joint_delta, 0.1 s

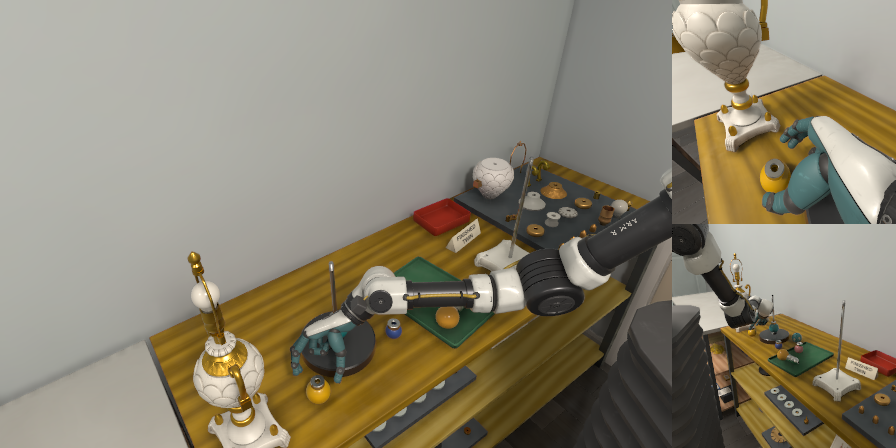R joints 26 16 62 41 -45 15, 610 -296 69, 21 55 -81, 93 -36 0, 72, tips 15 3 124, 24 90 125, 6 90 125, -10 40 66, -22 39 60. Torso joints 443. Base. Camera 578 289 855, -4 -82 -58, -99 9 -6

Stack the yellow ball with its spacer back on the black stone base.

R519487427522543450499t500500500i500500500m500500500r500500500l500500500 B500500500
